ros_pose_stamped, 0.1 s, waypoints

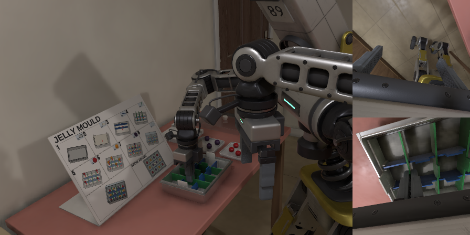R 379 -141 46, 0 0 -100, -59 -81 0, 2. L 289 282 315, 0 0 -100, 0 -100 0, 110. Base. Camera 441 780 647, -3 -92 -38, -99 7 -8
right_pose: {position: {x: 0.3794, y: -0.1407, z: 0.0465}, orientation: {x: 0.951, y: -0.309, z: -0.001, w: 0.000}}
right_gripper: {position: 0.0022}
left_pose: {position: {x: 0.2889, y: 0.2815, z: 0.3155}, orientation: {x: 1.000, y: 0.000, z: 0.000, w: 0.000}}
left_gripper: {position: 0.1100}
base: {forward: 0.0000, left: 0.0000, turn_left: 0.000}

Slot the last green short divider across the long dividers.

right_pose: {position: {x: 0.3794, y: -0.1405, z: 0.0378}, orientation: {x: 0.951, y: -0.310, z: -0.001, w: 0.000}}
right_gripper: {position: 0.0002}
left_pose: {position: {x: 0.2879, y: 0.2823, z: 0.3150}, orientation: {x: 1.000, y: 0.000, z: 0.000, w: 0.000}}
base: {forward: 0.0007, left: 0.0002, turn_left: 0.000}
